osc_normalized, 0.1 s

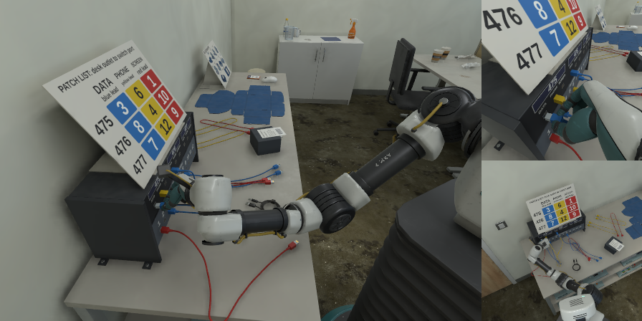R 613 -456 180, 56 -31 -77, -44 -90 5, 1, tips 17 35 124, 16 58 125, 7 45 62, -10 43 56, -22 42 51. Base. Camera 672 86 683, -37 -72 -58, -89 46 0

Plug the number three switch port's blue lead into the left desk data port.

[-0.003, 0.003, 0.003, 0.000, 0.000, 0.000, 0.99, -0.002, -0.045, 0.019, -0.009, 0.043, 0.024, 0.000, 0.000, 0.000, 0.000, 0.000, 0.000, 0.000, 0.000, 0.000, 0.000, 0.000, 0.000]
